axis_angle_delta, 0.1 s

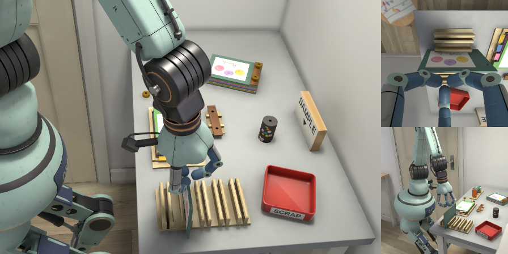R 307 -207 938, 14 0 -99, 51 86 7, 9, tips 0 -12 132, 11 6 133, -10 6 132. Base. Camera 199 -667 1558, 15 68 -72, 99 -14 7

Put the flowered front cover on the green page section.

position: 0.0 0.0 0.0; rotation: -0.17 0.87 -0.46 0.1; gripper: 0.7; thumb: 0.0 0.0 0.0; index: 0.0 0.0 0.0; middle: 0.3 -0.2 0.1
base: 0.0 0.0 0.0
